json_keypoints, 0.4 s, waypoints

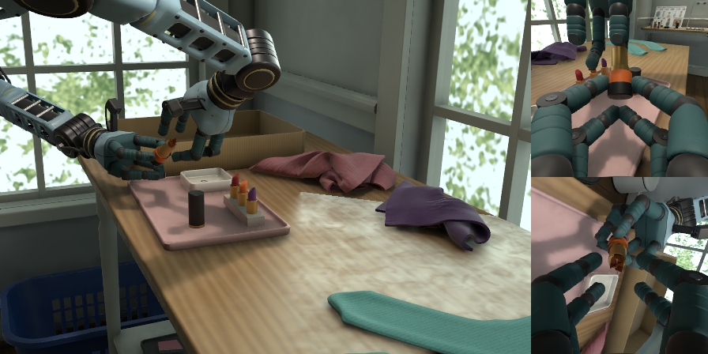R 447 -325 881, -10 74 -66, -7 66 75, 33, tips 19 -25 131, 19 25 131, -19 24 131, -19 -24 131. L 422 -290 837, 19 -98 -7, -98 -19 0, 18, tips 18 18 130, 19 -17 131, -19 -5 130, -19 5 130. Camera -101 -1163 1126, 63 72 -29, 75 -66 2
{"right": {"points": [459.1, -413.8, 960.3, 449.3, -342.0, 861.1, 445.5, -307.2, 900.7], "thumb": [18.6, -24.5, 130.7], "index": [18.6, 24.6, 131.1], "middle": [-18.6, 24.3, 131.1], "ring": [-18.6, -24.3, 131.1]}, "left": {"points": [399.2, -172.5, 844.8, 403.0, -293.7, 836.7, 440.6, -286.5, 836.7], "thumb": [18.0, 17.7, 130.2], "index": [18.6, -16.7, 130.7], "middle": [-18.6, -5.2, 130.2], "ring": [-18.6, 5.2, 130.1]}}

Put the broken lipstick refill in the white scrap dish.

{"right": {"points": [458.1, -412.0, 958.3, 448.4, -337.4, 862.3, 445.2, -308.3, 895.4], "thumb": [18.6, -20.5, 130.7], "index": [18.6, 19.6, 131.1], "middle": [-18.6, 19.3, 131.1], "ring": [-18.6, -19.3, 131.1]}, "left": {"points": [399.3, -172.7, 844.8, 410.5, -292.4, 836.7, 433.2, -288.1, 836.7], "thumb": [18.1, 4.7, 125.2], "index": [19.6, 4.3, 120.7], "middle": [-18.6, 13.1, 120.0], "ring": [-18.6, -13.2, 119.8]}}
